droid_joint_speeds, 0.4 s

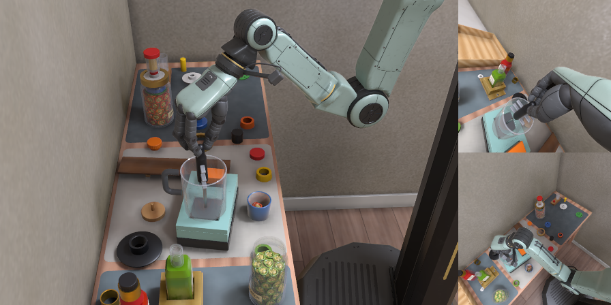R joints -21 8 128 13 -95 -13, 516 239 265, 8 7 -99, 76 64 11, 9, tips 20 42 149, 30 71 150, 8 70 150, -14 52 68. Torso joints 743. Base. Camera 337 1094 967, 11 -76 -64, -99 -13 -1

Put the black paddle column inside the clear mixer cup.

[0.01, -0.02, -0.02, 0.00, 0.03, -0.01, 1.00, 0.000, 0.000, 0.000, 0.000, 0.000, 0.000, 0.000, 0.000, 0.000, 0.000, 0.000, 0.000, 0.000, 0.000, 0.000, 0.000]
